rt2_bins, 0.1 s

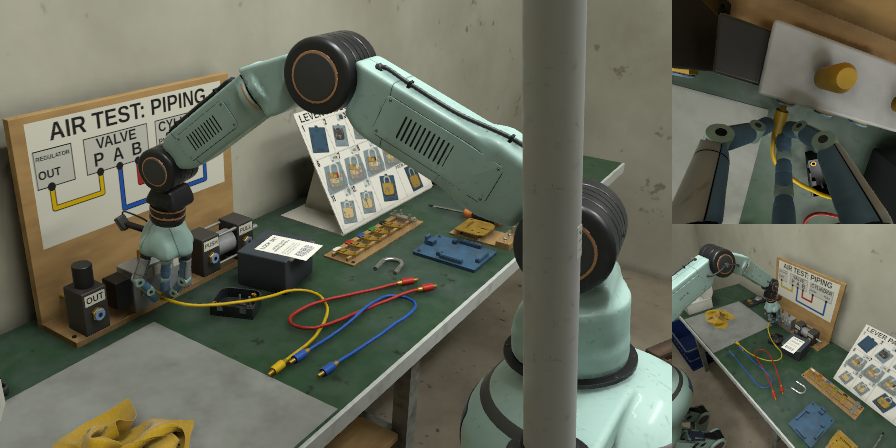R 643 84 57, 15 -1 -99, -23 -97 -3, 5, tips 0 -21 145, 6 2 147, -4 2 146. Base. Camera -247 815 676, 53 -75 -40, -81 -58 2

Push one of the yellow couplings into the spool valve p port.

0 133 128 129 128 128 128 155 128 129 126 128 128 126 129 128 126 128 128 128
